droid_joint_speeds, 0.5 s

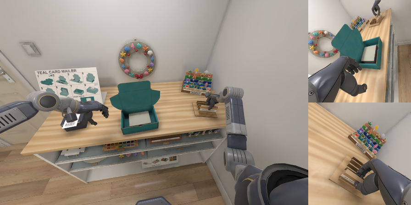R joints 46 48 -24 70 23 -77 -6, 589 -475 904, 1 -1 -100, 96 -26 1, 9, tips 15 31 124, 24 55 125, 6 55 126, -10 42 57, -22 41 51. L joints 64 100 -96 97 114 -45 -23, 508 206 995, 4 -4 -100, -66 75 -5, 44, tips 15 -17 124, 21 -76 125, 4 -76 125, -12 -77 122, -28 -79 109. Torso joints 562. Base. Camera 117 -13 1430, 73 -11 -67, -15 -99 0

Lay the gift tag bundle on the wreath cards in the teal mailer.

[-0.04, 0.34, 0.05, 0.09, 0.08, -0.39, 0.11, 1.00, 0.000, 0.000, 0.000, 0.000, 0.000, 0.000, 0.000, 0.000, 0.000, -0.001, 0.002, -0.002, 0.000, 0.000, 0.000, 0.00, 0.00, 0.00, 0.00, 0.00, 0.00, 0.00, 0.53, 0.000, 0.000, 0.000, 0.000, 0.000, 0.000, 0.000, 0.000, 0.000, 0.000, 0.000, 0.000, 0.000, 0.000, 0.000, 0.000, 0.000, 0.000, 0.000]
